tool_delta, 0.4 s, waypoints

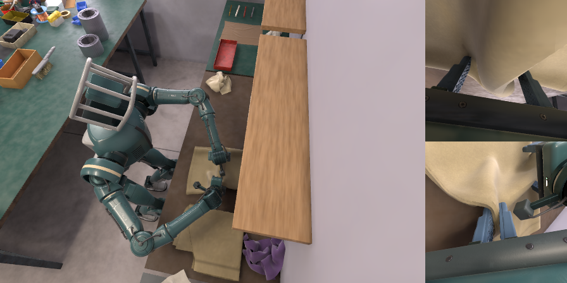R 26 1069 429, 12 74 66, 13 -67 73, 11. L 37 1122 608, 3 85 53, -100 -1 6, 76. Base. Camera 1929, 0 85 53, 100 0 0

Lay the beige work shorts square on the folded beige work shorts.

R500500500500500500495 L500500500500500500494 B500500500
